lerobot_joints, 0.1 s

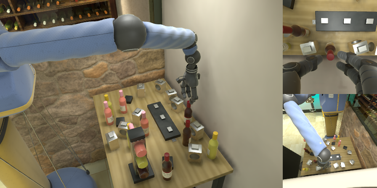R joints 97 20 -124 64 -63 19 49, 968 -222 215, -1 0 -100, 6 100 0, 35, tips 0 -30 177, 15 28 178, -15 28 178. Torso joints 918. Base. Camera 464 -1070 1010, 20 77 -61, 95 -31 -8
{"j1.pos": 96.6, "j2.pos": 20.5, "j3.pos": -124.4, "j4.pos": 63.8, "j5.pos": -63.3, "j6.pos": 19.2, "j7.pos": 49.4, "grip.pos": 23, "thumb_x.pos": 0.0, "thumb_y.pos": -29.6, "thumb_z.pos": 176.6, "index_x.pos": 15.2, "index_y.pos": 28.3, "index_z.pos": 178.2, "middle_x.pos": -15.2, "middle_y.pos": 28.3, "middle_z.pos": 178.2, "t1.pos": 917.7, "forward.pos": 0.0, "left.pos": 0.0, "turn_left.pos": 0.0}

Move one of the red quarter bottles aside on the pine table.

{"j1.pos": 96.5, "j2.pos": 20.9, "j3.pos": -123.9, "j4.pos": 64.2, "j5.pos": -63.5, "j6.pos": 18.5, "j7.pos": 49.3, "grip.pos": 23, "thumb_x.pos": 0.0, "thumb_y.pos": -29.6, "thumb_z.pos": 176.6, "index_x.pos": 15.2, "index_y.pos": 28.4, "index_z.pos": 178.1, "middle_x.pos": -15.2, "middle_y.pos": 28.4, "middle_z.pos": 178.1, "t1.pos": 913.0, "forward.pos": 0.0, "left.pos": 0.1, "turn_left.pos": 0.0}
